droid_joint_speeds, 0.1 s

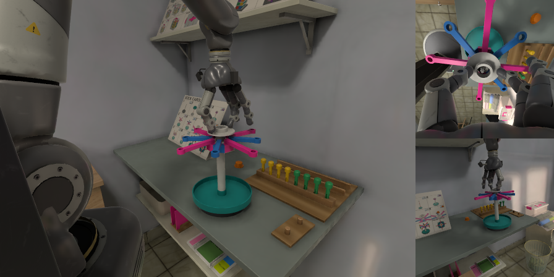R joints 30 12 -9 105 -19 74 -2, 444 -299 273, 0 0 -100, 53 -85 0, 51, tips 0 -37 176, 30 96 176, 0 37 178, -30 95 176. Torso joints 696. Base. Camera -177 -198 444, 94 -9 -33, -11 -99 -4

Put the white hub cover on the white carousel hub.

[-0.05, -0.15, 0.01, 0.21, 0.04, -0.33, 0.18, 0.77, 0.000, 0.000, 0.000, 0.000, 0.000, 0.000, 0.000, 0.000, 0.000, 0.000, 0.000, 0.000, 0.000, 0.000, 0.000, 0.00]
